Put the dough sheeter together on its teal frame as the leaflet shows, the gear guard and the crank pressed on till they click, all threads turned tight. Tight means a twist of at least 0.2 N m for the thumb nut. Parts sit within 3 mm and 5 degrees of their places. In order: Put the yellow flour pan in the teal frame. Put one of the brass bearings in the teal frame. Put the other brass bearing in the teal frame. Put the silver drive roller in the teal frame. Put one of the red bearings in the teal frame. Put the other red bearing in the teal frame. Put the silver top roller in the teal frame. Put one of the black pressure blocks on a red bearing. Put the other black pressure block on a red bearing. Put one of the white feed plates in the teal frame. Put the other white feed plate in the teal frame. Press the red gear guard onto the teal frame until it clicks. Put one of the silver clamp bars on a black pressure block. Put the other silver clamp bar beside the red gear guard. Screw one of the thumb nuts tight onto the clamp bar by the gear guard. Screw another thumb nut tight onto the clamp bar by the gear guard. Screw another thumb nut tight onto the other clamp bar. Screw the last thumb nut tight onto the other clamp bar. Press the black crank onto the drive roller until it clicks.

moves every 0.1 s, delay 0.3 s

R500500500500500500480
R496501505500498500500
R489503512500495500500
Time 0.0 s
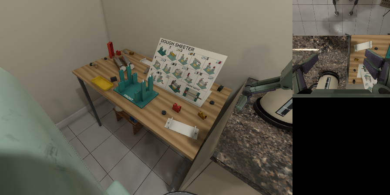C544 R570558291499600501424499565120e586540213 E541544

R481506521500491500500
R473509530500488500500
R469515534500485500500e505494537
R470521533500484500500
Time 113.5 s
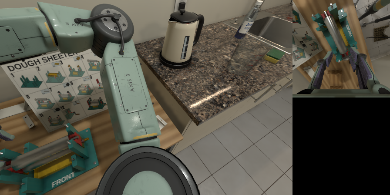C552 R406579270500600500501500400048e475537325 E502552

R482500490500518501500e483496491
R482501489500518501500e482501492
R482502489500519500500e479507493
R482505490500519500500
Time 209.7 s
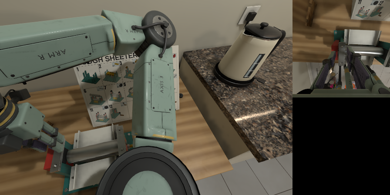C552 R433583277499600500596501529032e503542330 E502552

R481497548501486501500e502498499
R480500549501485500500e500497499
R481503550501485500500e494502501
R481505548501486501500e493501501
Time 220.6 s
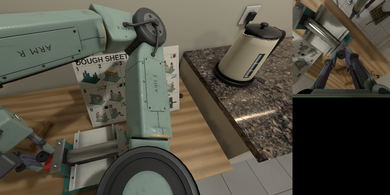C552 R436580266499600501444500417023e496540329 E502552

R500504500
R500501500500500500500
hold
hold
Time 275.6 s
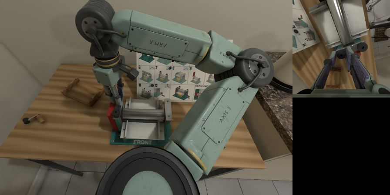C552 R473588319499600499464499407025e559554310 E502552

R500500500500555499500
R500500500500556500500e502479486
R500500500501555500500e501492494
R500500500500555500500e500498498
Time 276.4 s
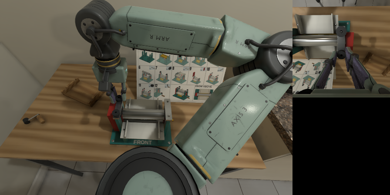C552 R473589319499600499401499516024e561540301 E502552

R500500500500555500500e500498499
R500501500500556500500e500501501
R500501500500556499500e499502502
R500500500500554499500e499499500
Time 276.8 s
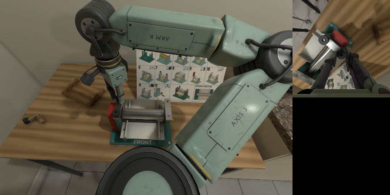C552 R473589319499600499445500584024e561540301 E502552

R500500501500555500500e499498499
R500500501500554500500e500500500
R500500501500555500500e499502501
R500501501500554499500e500499500
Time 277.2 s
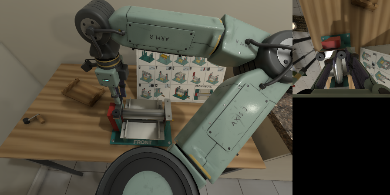C552 R473589319499600499527501596024e561539301 E502552

R500501501500554499500e500498500
R500500501500554500500e500501501
R500500501501554500500e500502501
R500500501500554499500e500498499
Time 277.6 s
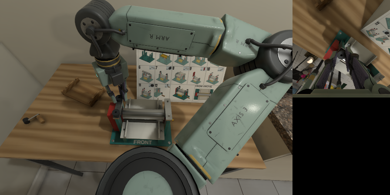C552 R473589319499600499589501545024e561539301 E502552

R501500501500555499500e500497498
R501500500500555499500e500501501
R501500500500555499500e500492495
R501500500500553499500e499490494
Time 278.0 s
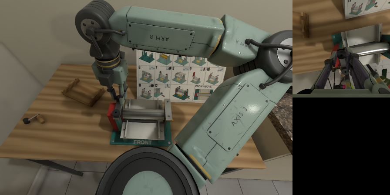C552 R473589319499600499594501465024e561539301 E502552

R501500500500551499500e499488492
R501500500500532500500
R500500500500512500500
hold
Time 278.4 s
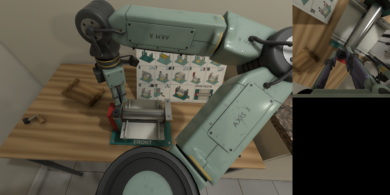C552 R473589319499600500537500407023e561537299 E502552

hold
R500500500500501500510
R500500500500498500506
R500500500500478500500
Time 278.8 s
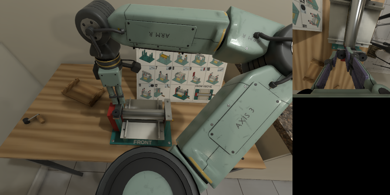C552 R473589319499600500509500400023e561534297 E502552

R500500500500456500500e500527519
R500500500500447500500
R500501500500445500500
R500500500500445500500e497518512
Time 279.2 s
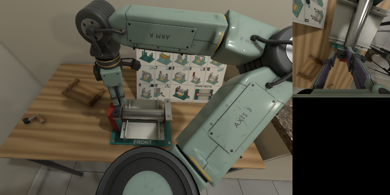C552 R473589319499600500531500405030e561536299 E502552

R500500500500445500500e497504504
R500500500500445500500e499500501
R500500499500445500500e499500501
R500500500500445500500e500498499
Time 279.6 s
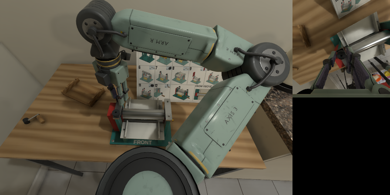C552 R473589319499600499591501459030e561548306 E502552

R500500500500446500500e500496498
R500500500500445500500e500503502
R500500500500445501500e500504502
R500501500500445501500e501500499
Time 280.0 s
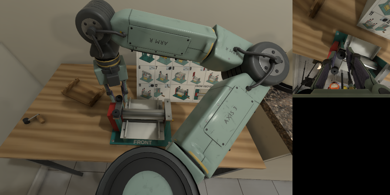C552 R473589319499600499592501540030e560548306 E502552

R500500499500446500500e500500500
R500500500500447500500e500501500
R500500500500446500500e501498498
R501500500500446500500e501497498
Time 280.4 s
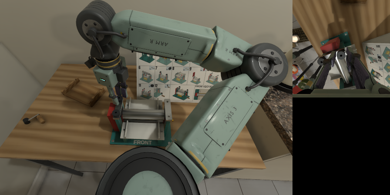C552 R473589319499600500531501595030e561549307 E502552

R500500500500445500500e500499500
R500500500500446500500e500500500
R500500500500445500500e502498498
R500500500500445500500e500503502
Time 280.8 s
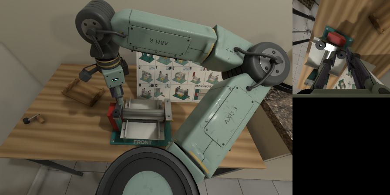C552 R473589319499600500452500587030e561548306 E502552

R500500500500446500500e499505503
R500500501500446500500e500500500
R500500500500446500500e500496498
R500500500500446500500e499499500
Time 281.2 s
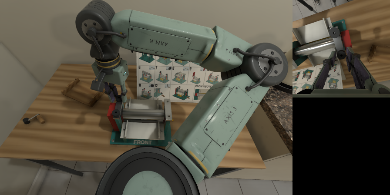C552 R473589319499600500402499521030e561549307 E502552

R500500500499445500500e500501501
R500500500499445500500e499512507
R500500500500449500489
R499500501500467500500
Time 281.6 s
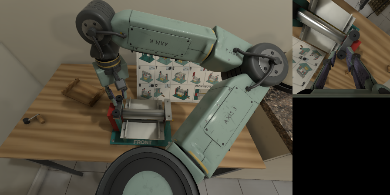C552 R473589319499600500418499443030e561549307 E502552

R500500501500491500500
R500500500501521500500
R500500500501544500500e506473484
R500500500500554500500
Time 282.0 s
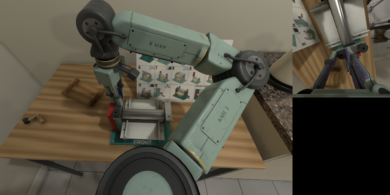C552 R473589319499600499465499407024e559555311 E502552

R500500500500555499500
R500500500500554499500
R500500500500555500500e501482487
R500500500500554500500e501497497
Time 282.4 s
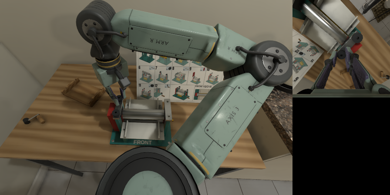C552 R473589320499600500416499446023e561547305 E502552

R500500500500555500500e500502501
R500500500500554500500e500499499
R500500500500555499500e499497499
R500500500500555499500e499500501
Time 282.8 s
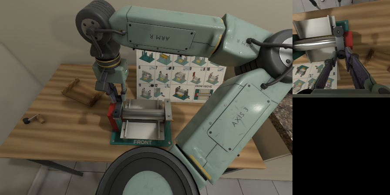C552 R473589319499600499404499526023e561539300 E502552

R500500500500554500500e500502501
R500500500500555500500e500506504
R499500500500556499500e499503504
R500500501500556499500e499499501
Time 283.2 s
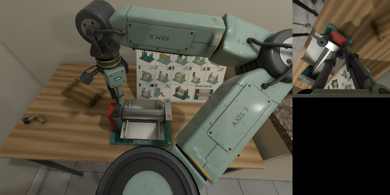C552 R473589319499600499454500589023e561539300 E502552

R500500501500555500500e499500500
R500500501500554500500e500502501
R500500501500554500500e500500500
R500500501500555499500e500498499
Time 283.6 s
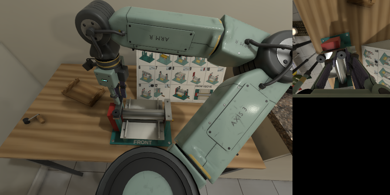C552 R473589319499600499536501593023e561540301 E502552

R500500501500555499500e499500501
R500500501501555499500e501501501
R500500501501554499500e500499500
R501500501500553499500e500498499
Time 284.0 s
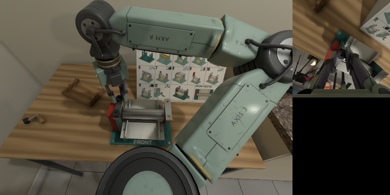C552 R473589319499600499593501536023e561540301 E502552

R501500501500556499500e500499500
R501500500500555499500e500501501
R501500500500554499500e499494497
R501500500500555499500
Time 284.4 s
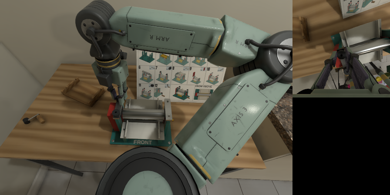C552 R473589319499600499589501455023e561540301 E502552

R501500500500550499500e499487492
R501500500500532499500e499499500
R501500500500511500500
hold
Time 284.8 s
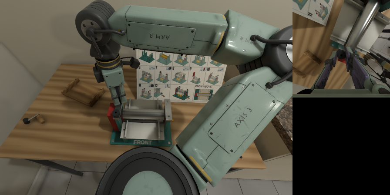C552 R473589320499600500528500404023e561536299 E502552

hold
R501500500500500499510
R501500500500497499506
R500500500500478500500
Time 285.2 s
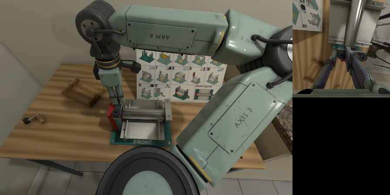C552 R473589319499600500509500400023e561536298 E502552

R499500500500457501500e500528518
R500500500499446500500
R500501500500445500500e497522515
R499500500500446500500e498513509
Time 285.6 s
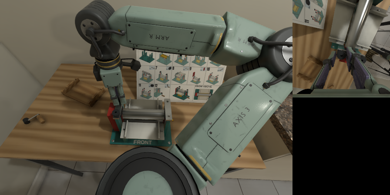C552 R473589319499600500531500405030e561538300 E502552

R500500499500446500500e498505504
R500500500500446500500e499499500
R500500500500445500500e500499500
R500500500500445500500e500500500
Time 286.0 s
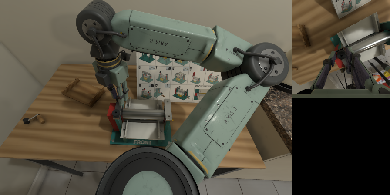C552 R473589319499600499591501459030e561548307 E502552

R500500500500445500500e502498498
R500500499500445500500e501497498
R500500499500446500500e500500500
R500500500500445500500e500502501
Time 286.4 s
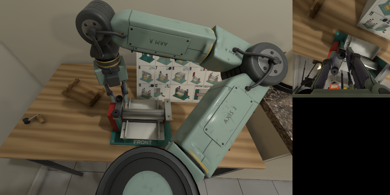C552 R473589319499600500591501540030e560548307 E502552

R500500500500445500500e500502501
R500500500500446500500e500502501
R500500500499445500500e501502501
R500500500499445500500e501498499
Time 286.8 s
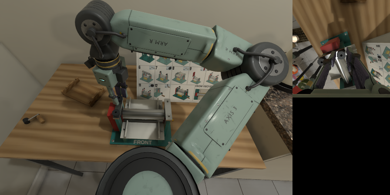C552 R473589319499600500532500595030e560548307 E502552

R500500500500446500500e501497498
R501500500500446500500e501500499
R501500500500445500500e501500499
R500500501500445500500e501497498
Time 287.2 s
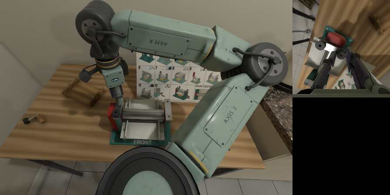C552 R473589319499600499451500587030e560548307 E502552

R500500500500445500500e500503502
R500500500499446500500e500505503
R500500500499445500500e500500500
R499500500500446500500e500497499
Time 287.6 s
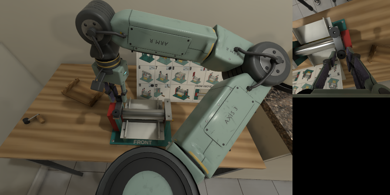C552 R473589319500600500403500523030e561548306 E502552

R499500500500449501486e500502501
R500500500500466500500
R500500501500491500500
R500500500500520500500
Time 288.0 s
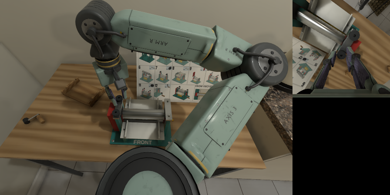C552 R473589319499600500417499443030e560549307 E502552

R500500500500544500500e504473483
R500500500500554500500
R500500500500554500500e500482488
R500500500500554499500e500494496
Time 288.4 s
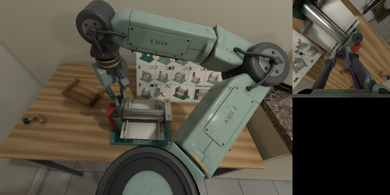C552 R473589319499600499415499447024e561548306 E502552

R500500500500554499500e499497499
R500500500500555499500e499497499
R500500500500555499500e499500501
R500500501500555499500e499501502
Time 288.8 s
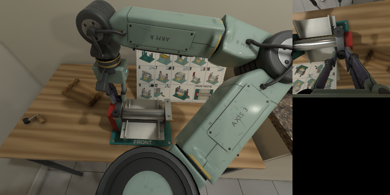C552 R473589319499600499403499526023e561540301 E502552

R500500501500555499500e499499501
R500500501500554499500e499497500
R500500501500554499500e499500501
R500500501500554499500e499500501
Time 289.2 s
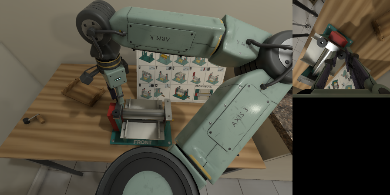C552 R473589319499600499455500589023e561540301 E502552

R500500501500554499500e500499500
R500500501500555500500e500498499
R501500501500555500500e500501500
R501500501500554499500e500501501
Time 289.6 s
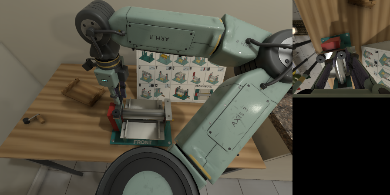C552 R473589319499600499535501594023e561539301 E502552

R501500500500556499500e499499500
R501500500500555499500e500498499
R501500500500551500500e500504502
R500500499500532500500e500505503
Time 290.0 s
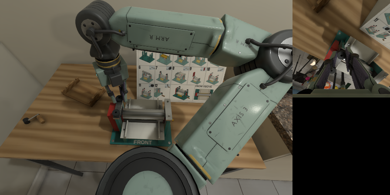C552 R473589319499600499593501537024e561539301 E502552

R500500499500513500500
hold
hold
R500500499499501500511
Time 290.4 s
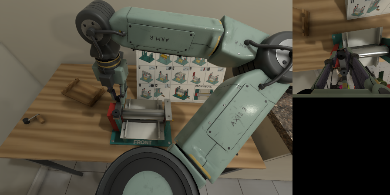C552 R473589319499600500598501480023e561540301 E502552

hold
R500500500500501500500
hold
R500498500
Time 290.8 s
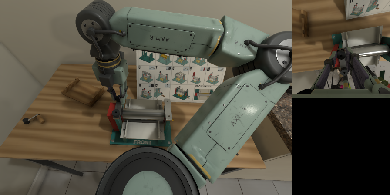C552 R473589319499600499598501479027e561540301 E502552

R501489500500499500500
R503478499500497500500
R512472498500491500500
R522473497500485500511
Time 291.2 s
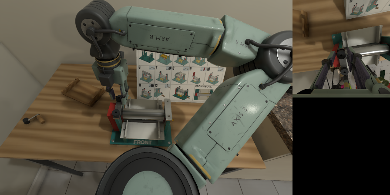C552 R473588319499600500598501478035e561540301 E502552

R531481495500482500500
R537490494499481499500e523517481
R540496494499481499500e525510469
R541498494500481500500e525504459
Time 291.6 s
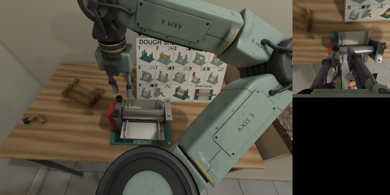C552 R480577318498600500600502495037e564540298 E502552

R542498494500480500500e523500453
R541499494499481499500e520498451
R541501494499481499500e516500452
R539503494500481500500e513504456
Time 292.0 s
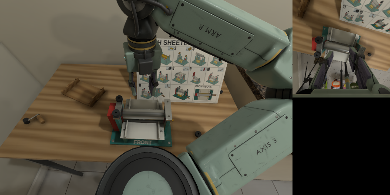C552 R498575316498600500597502524046e575546285 E502552

R538506493500481500500e511507458
R537510493500480499500e508507460
R534513493500481499500e506507462
R531516493500481500500e504507463
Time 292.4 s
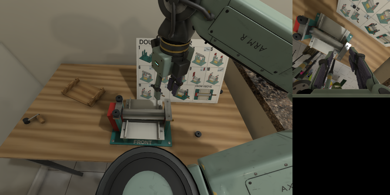C552 R516575313498600500586502551046e582546264 E502552

R529520493500481500500e502507463
R528524492500481500500e499506464
R525526492500481499500e498505467
R523529493500481499500e497503469
